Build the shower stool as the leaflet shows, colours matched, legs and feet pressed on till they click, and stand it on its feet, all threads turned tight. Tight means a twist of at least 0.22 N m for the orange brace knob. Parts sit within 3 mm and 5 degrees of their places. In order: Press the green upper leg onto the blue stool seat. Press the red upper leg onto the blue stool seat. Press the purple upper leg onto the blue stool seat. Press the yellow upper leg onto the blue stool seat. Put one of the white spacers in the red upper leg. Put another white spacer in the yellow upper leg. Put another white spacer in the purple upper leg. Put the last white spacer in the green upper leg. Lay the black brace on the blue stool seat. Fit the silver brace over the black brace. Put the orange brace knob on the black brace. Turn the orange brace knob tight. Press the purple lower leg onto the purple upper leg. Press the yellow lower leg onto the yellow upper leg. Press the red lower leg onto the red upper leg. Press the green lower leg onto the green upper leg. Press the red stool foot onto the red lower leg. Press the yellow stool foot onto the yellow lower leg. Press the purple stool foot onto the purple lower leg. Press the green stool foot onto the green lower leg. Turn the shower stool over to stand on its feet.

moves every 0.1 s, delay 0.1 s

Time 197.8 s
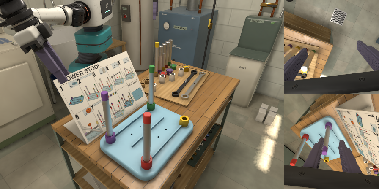C533 R436571385534594508477500597038e376534440 L526572629500600500515500599128e470502679

R503522539
R514520544
R522516546
R526512545e492506506
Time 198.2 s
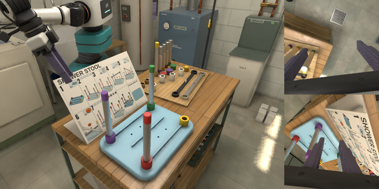C533 R437580401533594507477501597038e364536448 L525571629500600500515500599128e470502679

R529509544
R530508544
R531506544
R532504544
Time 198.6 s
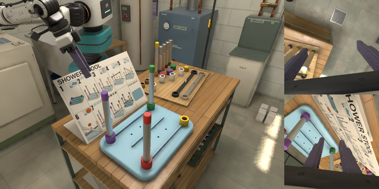C533 R449585420533594507477500597038e361537450 L525572629500600500515500599128e470502679

R532504543
R532503543
R532502543
R532502543e529503481
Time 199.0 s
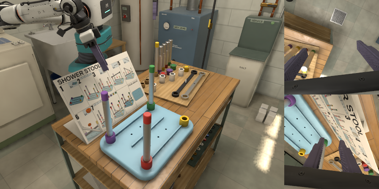C533 R462587439533594507477500597038e367535446 L526572629500600500515500599128e470502679

R532501543e535506479
R532501543e542509478
R531500544
R531499544
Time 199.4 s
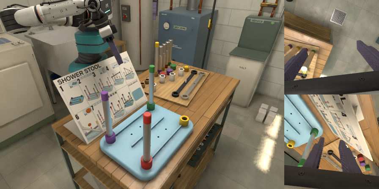C533 R477587458533594508477500597038e382538437 L526571629500600500515500599128e470502679

R530499544
R529499544
R528498545
R527497546
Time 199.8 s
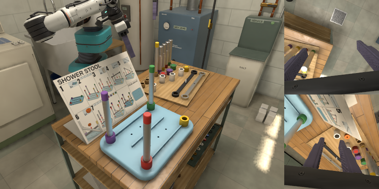C533 R490587478533594508477500597038e409544430 L526572629500600500515500599128e470502679

R526496547
R524496548
R522495549e563501525
R521494549
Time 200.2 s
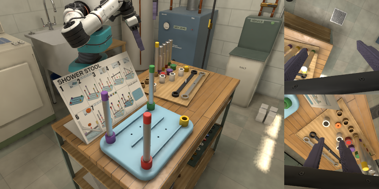C533 R501585498533594508477500597038e440550435 L526572629500600500515500599128e470502679

R519494550
R517495551
R515497551e542491537
R513500549e534484535
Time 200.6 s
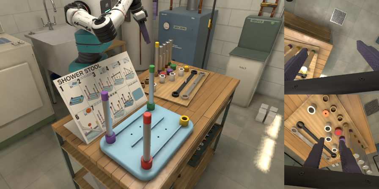C533 R510583520533594508477500597038e465548449 L526572629500600500515500599128e470502679

R511507541e526490529
R510514531e517500522
R508517517
R506514506
